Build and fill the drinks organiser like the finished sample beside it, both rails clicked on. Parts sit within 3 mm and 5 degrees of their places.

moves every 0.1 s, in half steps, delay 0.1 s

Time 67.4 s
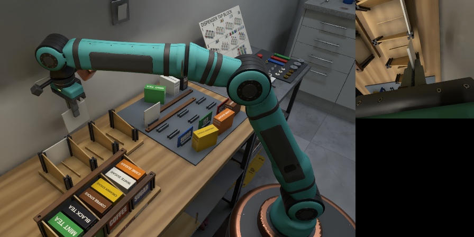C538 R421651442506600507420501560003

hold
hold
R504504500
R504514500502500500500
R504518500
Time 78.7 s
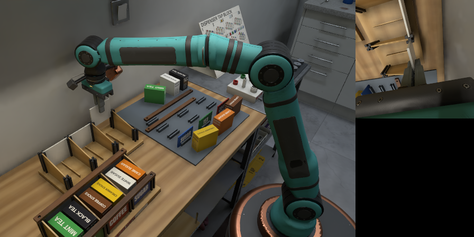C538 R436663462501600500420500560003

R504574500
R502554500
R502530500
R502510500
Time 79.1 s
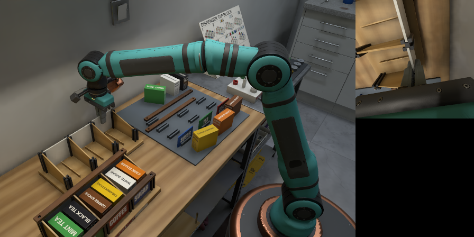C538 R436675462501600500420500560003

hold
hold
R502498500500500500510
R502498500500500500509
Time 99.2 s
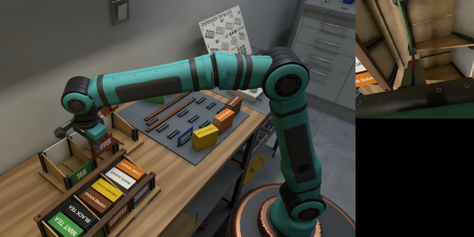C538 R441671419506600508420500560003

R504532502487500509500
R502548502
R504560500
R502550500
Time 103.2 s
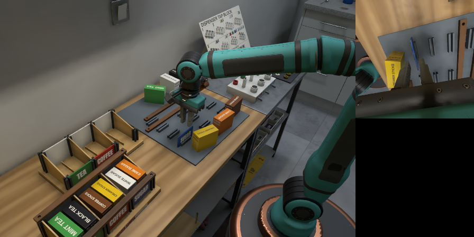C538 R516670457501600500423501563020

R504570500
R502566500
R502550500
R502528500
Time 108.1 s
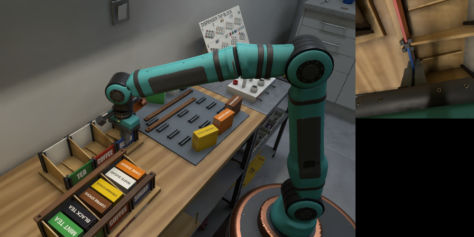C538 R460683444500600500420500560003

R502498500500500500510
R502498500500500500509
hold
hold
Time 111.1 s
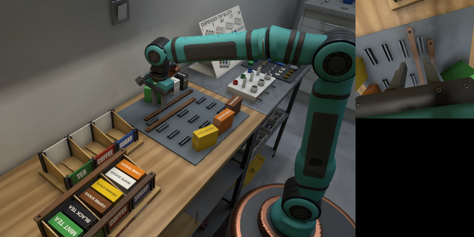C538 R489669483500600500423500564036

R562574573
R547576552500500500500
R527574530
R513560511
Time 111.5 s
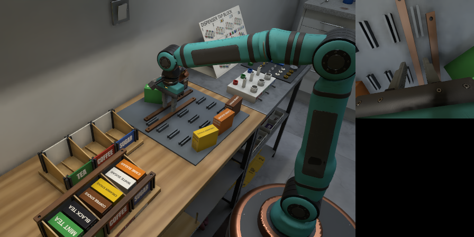C538 R500682497500600500423500564036

R504538502
R502518500
hold
hold
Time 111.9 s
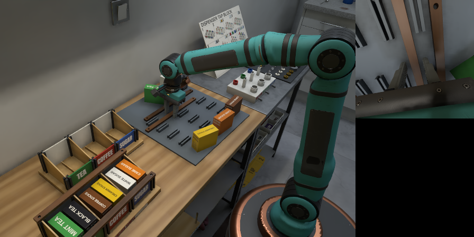C538 R501690498500600500423500564036

hold
R502498500500500500464
hold
hold
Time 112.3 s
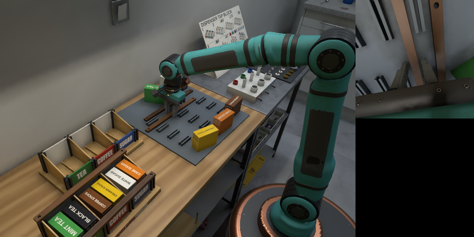C538 R501691498500600500423500564020

hold
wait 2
R500468500
R498436496
R488400481
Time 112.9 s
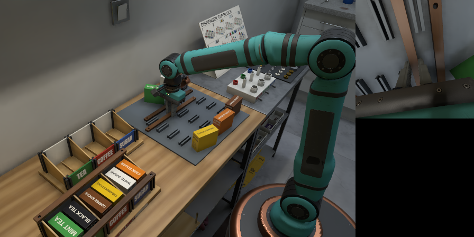C538 R501689499501600500423500564017

R472384458
R445400424
R425428396500498500500
R409458377
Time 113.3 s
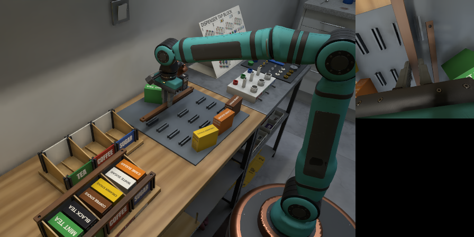C538 R495671490500600500423500564017

R404476370
R402484366498496502500
R402488364
R400488364
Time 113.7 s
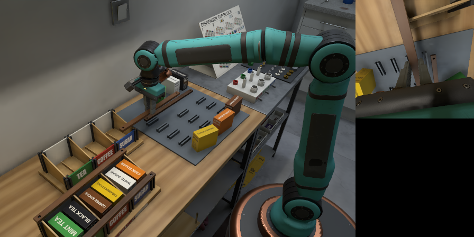C538 R479667469501600501422500563017

R400488366498498500500
R400488366498498500500
R402488366
R406488370498498502500
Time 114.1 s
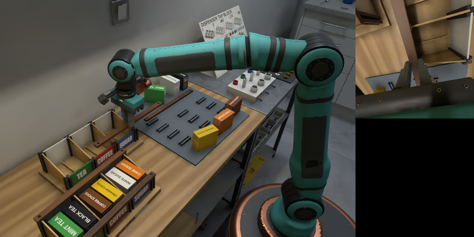C538 R461665446501600501421500562017

R411490377
R427492398498498502500
R443492423498498500500
R468494455
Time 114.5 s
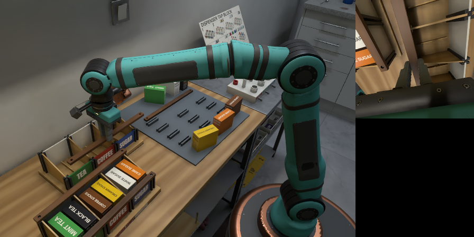C538 R447664426500600500421500561017

R486496479
hold
hold
hold
R502514500
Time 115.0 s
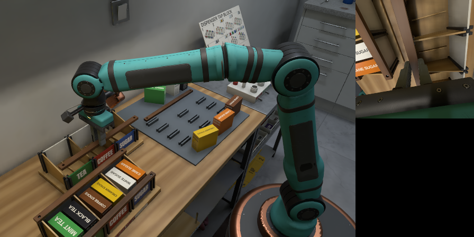C538 R444663422500600500420501560017

R502530500
R502540500502500500500
R502536500
R504526500
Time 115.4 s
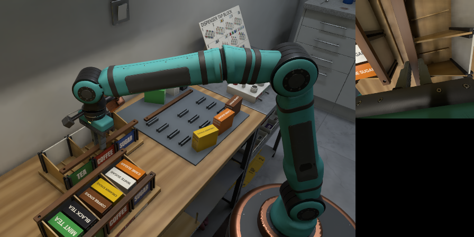C538 R443669422501600500420500560017

R504516500
R502510500
R502510500
R502510500
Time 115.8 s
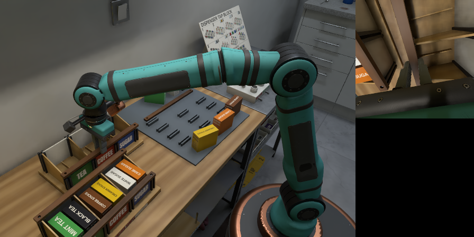C538 R444672422501600500420500560017

R502510502
hold
hold
hold
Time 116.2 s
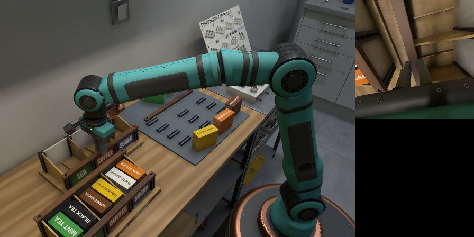C538 R444674422501600500420500560017

hold
R502504500
R502512500
R502518500
R502524500
hold
R502524500
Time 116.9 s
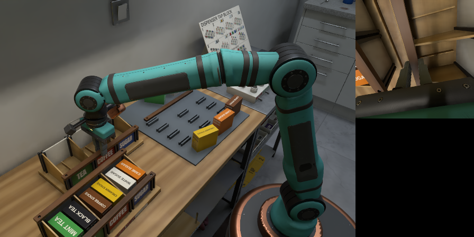C538 R444675422500600501420500560017

hold
hold
R502512500
R502502500
R502496500
R502492500
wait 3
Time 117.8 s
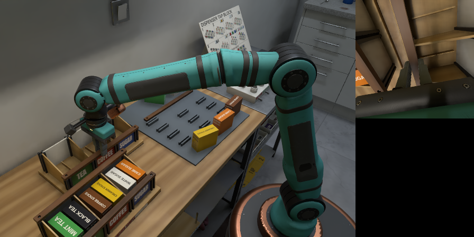C538 R444675422500600500420500560017

R504496500
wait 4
R502496500
hold
hold
R502496500500500500510
R502496500500500500507
hold
hold
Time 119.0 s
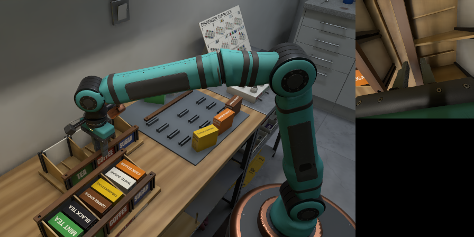C538 R444675422501600500420500560024

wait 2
R507472511500496502500
R514450527500486502500
R529444556500466500500
R541458581500444500500
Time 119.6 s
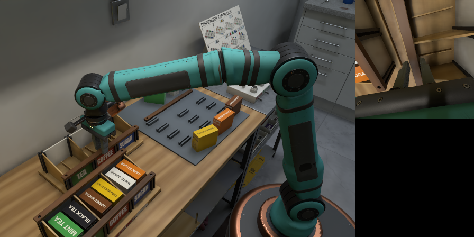C538 R444672424500600500419500558024

R546476596500428500500
R551488604500420500500
R553492604500418500500
R553496604500418500540
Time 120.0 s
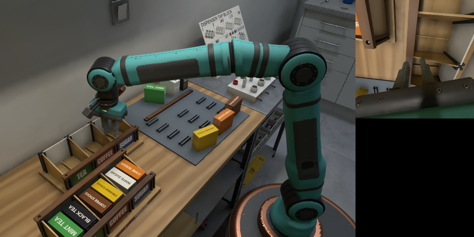C538 R451666439500600500403500524024

R551496604500418500540
R551496604500418500540
R551498604502418500540
R553498604502418500530
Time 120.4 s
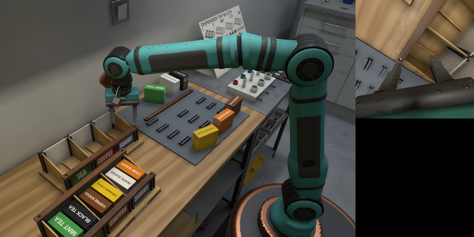C538 R459666454500600500402500482065

R553496604500418502500
R553498604500418500500
R551498606500418500500
R551498604500418500500
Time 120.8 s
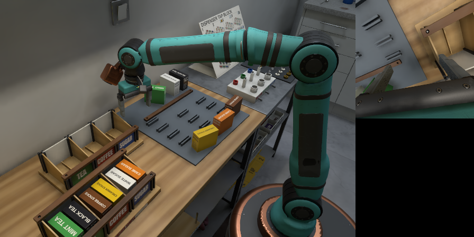C538 R468666474500600500426500433104

R551498604500418500500
R553498604500418500500
R553498604502418500500
R553498604502418500500
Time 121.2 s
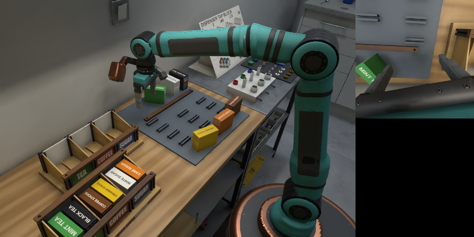C538 R477666492500600499466499406104

R551496604500418500500
R551498604500418500500
R551498606500418500500
R553498604500418500500
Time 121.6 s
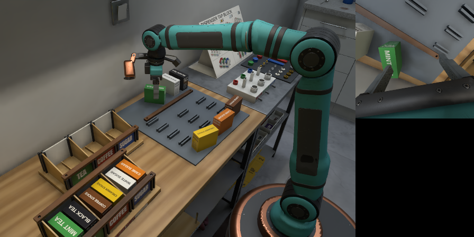C538 R485666510500600499514500401104

R551498604500418500500
R551498606502420500500
R556498614502432500500
R561498621502446500500
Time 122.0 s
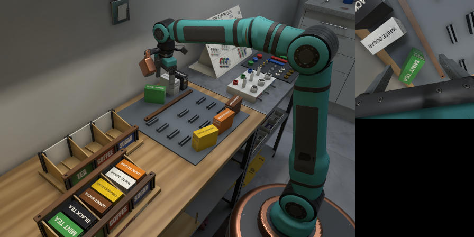C538 R493666525500600499554500416104

R563498627500466500500
R561498623
R551500606
R539498581
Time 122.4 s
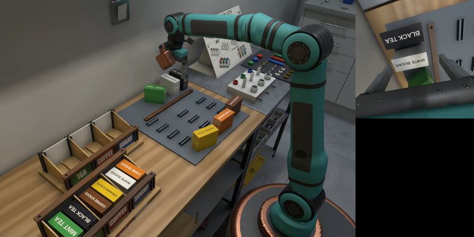C538 R504667549499600499577500436104

R524498546
hold
R504496504
hold
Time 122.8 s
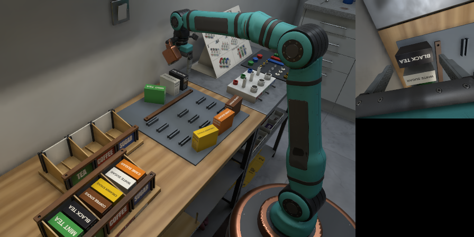C538 R509667560499600499577500436104

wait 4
R500498496
hold
R500496496
hold
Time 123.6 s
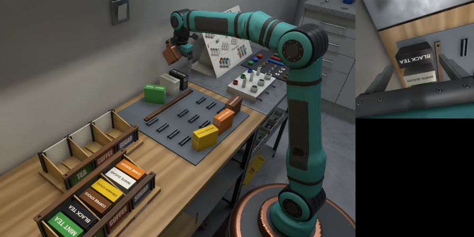C538 R509667560500600499577500436104

hold
R500498498
hold
R500512498
R502538496
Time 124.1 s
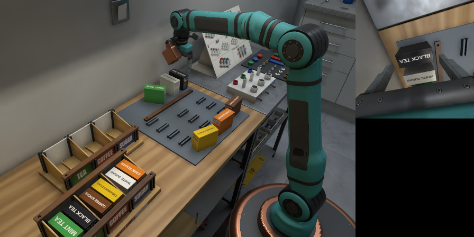C538 R509667559500600499577500436104

R502550496
R502540498
R502520498
R502506498502500500500
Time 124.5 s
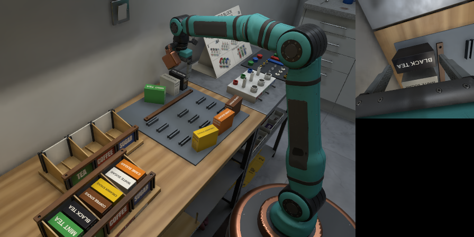C538 R509674559500600499577500436104

hold
hold
R500498498500500500497
hold
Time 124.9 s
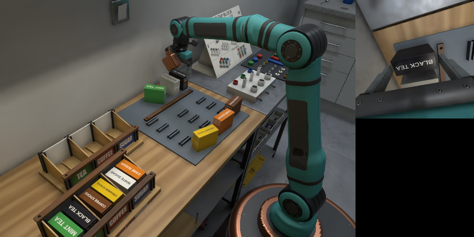C538 R509675559500600500577500436104

R500496498500500500497
hold
R502496498500500500497
hold
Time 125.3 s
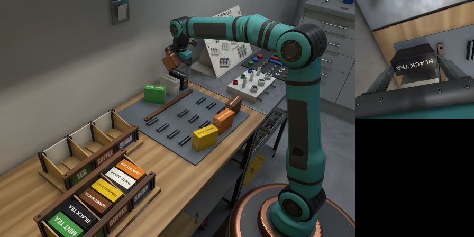C538 R509675559500600500577500436098

R502498500500500500497
hold
R500498498500500500497
R500498498
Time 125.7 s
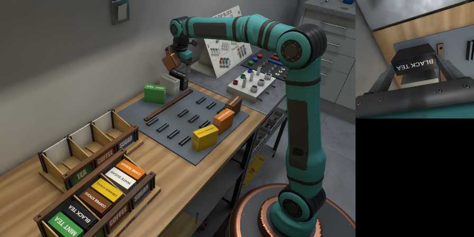C538 R509675559500600500577500436092

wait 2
R500470498
R500438498
R500396496
R495374486
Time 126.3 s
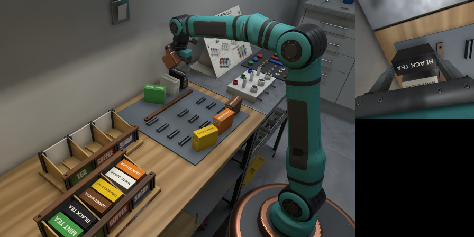C538 R509671559500600500577500436091

R474384454
R451410416
R430446384
R420468368500498500500
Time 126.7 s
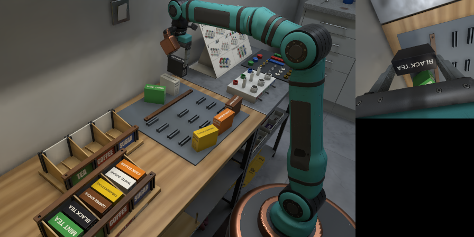C538 R505652553500600500577500436091

R418482363
R418490363
R418492363
R418492363
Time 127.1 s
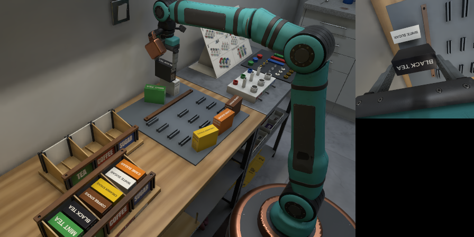C538 R491648531500600500578500437091

R418492361500498500500
R418492361
R418492363
R418492363498498502500
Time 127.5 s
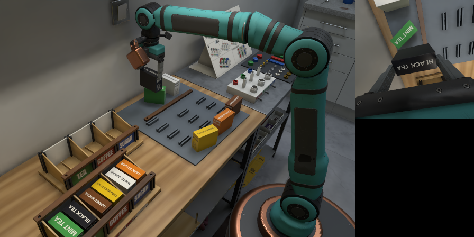C538 R477647507501600501578500437091

R418492363
R418492363
R416494363
R416494363498498500500
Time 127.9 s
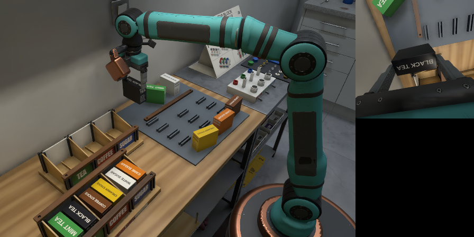C538 R463646484500600500578500438091

R418492363
R418492365
R418492365
R418492365500498502500
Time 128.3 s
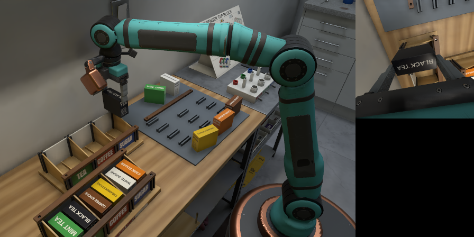C538 R450645464501600500579500439091

R418492363
R420492364
R422496368498498500500
R427502378
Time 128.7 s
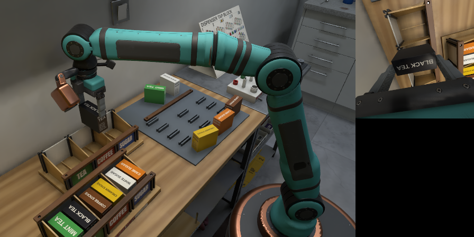C538 R434644437500600501579500439091

R441512403
R460518429
R479514462
R492506483
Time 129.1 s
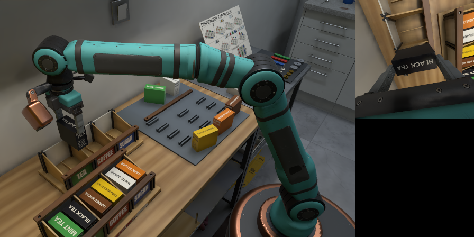C538 R423646419501600500580500440091

hold
hold
hold
hold
hold
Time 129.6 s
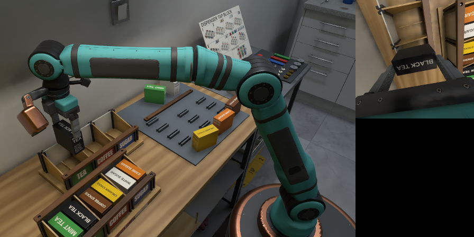C538 R421647417500600500580499440091

R504496502
R504496504
hold
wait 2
R504514500
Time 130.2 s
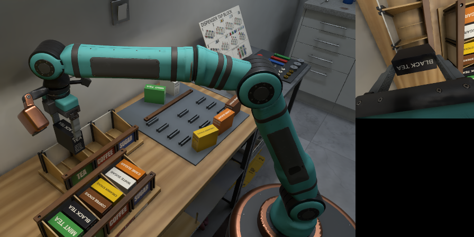C538 R421647418500600500580499440091

R506532497
R506556497
R504570500
R504580500
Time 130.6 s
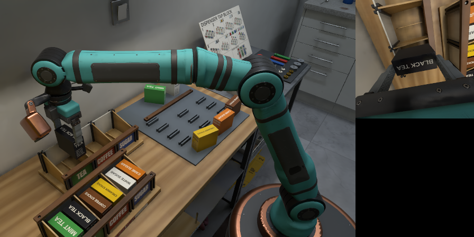C538 R422654417500600500580499440091

R502582502
R502570500
R502556500
R504538500
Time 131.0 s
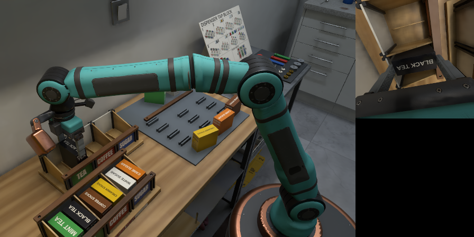C538 R422667417501600500580499440091

R504522500
R504510500
hold
hold
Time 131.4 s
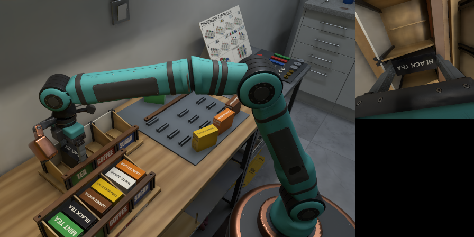C538 R422672417500600500580499440091

hold
R502498500500500500503
hold
hold
R502496502
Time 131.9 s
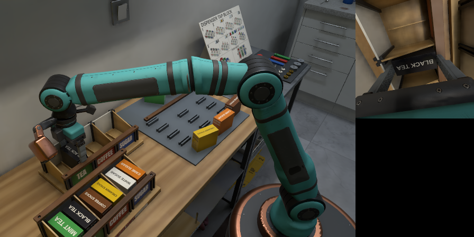C538 R422672417500600500580500440094

hold
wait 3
R504468502
R509442509
R525422538500496502500
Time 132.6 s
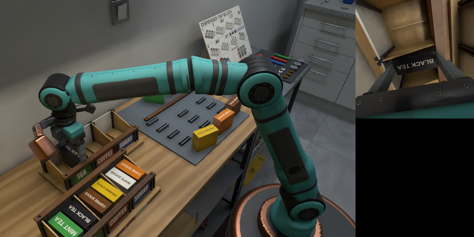C538 R422670418501600500580499440094

R544424572500492500500
R561448605500486500500
R573472626500484500510
R578496634502482500500
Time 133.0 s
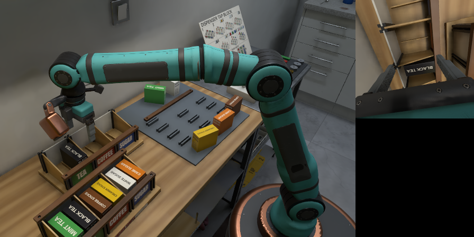C538 R429659430500600500583500444094

R580504638502482500500
R580508638502482500500
R580508638500482500500
R580508638500482500500
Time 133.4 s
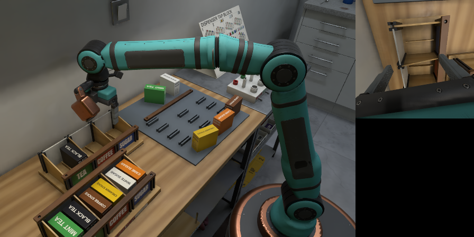C538 R442660454500600500589500453104

R580510638500482500500
R580508638502482500500
R580510638502482500500
R580508638502482500500
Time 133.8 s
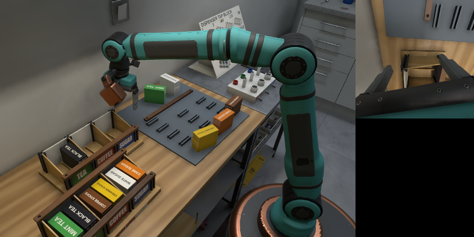C538 R456662477500600500593500463104

R580508638502482500500
R580510638502482498500
R580510638502482498500
R578508634500484500500
